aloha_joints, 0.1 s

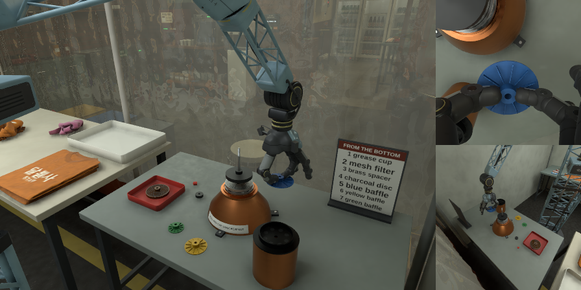R joints 77 72 29 78 -44 40 15, 451 -675 183, 1 -2 -100, 69 -72 2, 16, tips 0 -21 157, 30 94 176, 0 18 159, -30 96 176. Torso joints 789. Camera -402 -689 693, 88 22 -42, 22 -97 -3
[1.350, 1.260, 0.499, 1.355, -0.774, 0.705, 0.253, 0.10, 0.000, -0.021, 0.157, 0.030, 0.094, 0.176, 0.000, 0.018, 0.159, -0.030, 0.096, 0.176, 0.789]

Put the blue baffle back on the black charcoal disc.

[1.347, 1.155, 0.515, 1.467, -0.750, 0.716, 0.294, 0.01, 0.000, -0.008, 0.150, 0.030, 0.094, 0.176, 0.000, -0.006, 0.145, -0.030, 0.095, 0.176, 0.788]
